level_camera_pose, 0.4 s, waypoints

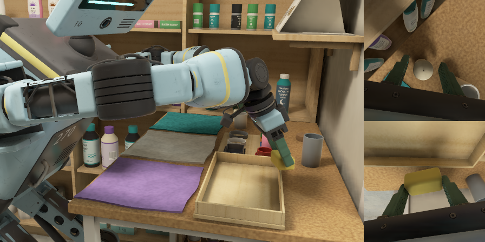R 240 305 793, 46 89 3, -8 1 100, 63. L 236 353 1402, 40 91 13, 33 -1 -95, 56. Base. Camera 397, 0 27 96, 100 -2 0
R560576448546589503492501600063 L559588601540591513533499405056 B500500500

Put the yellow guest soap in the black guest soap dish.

R546575483545589491517501599060
